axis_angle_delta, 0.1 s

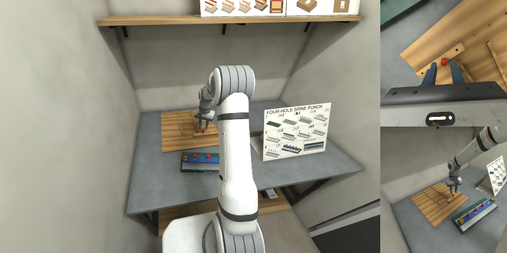R 629 -60 106, -1 0 -100, 51 86 0, 30. Base. Camera 7 135 692, 73 -13 -67, -17 -98 0

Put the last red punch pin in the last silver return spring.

position: 0.7 -0.3 -0.6; rotation: -0.37 -0.93 -0.09 0.4
base: 0.0 0.0 0.0
